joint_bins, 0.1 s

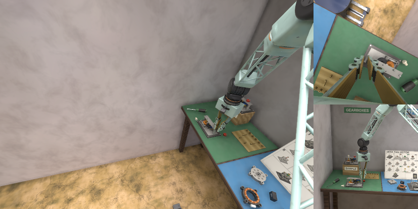R joints -14 43 105 1 32 -140, 769 183 919, 0 0 -100, 44 90 0, 14. Torso joints 158. Camera 52 255 1598, 66 41 -63, 53 -85 0

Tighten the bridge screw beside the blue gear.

128 128 127 128 129 128 21 128
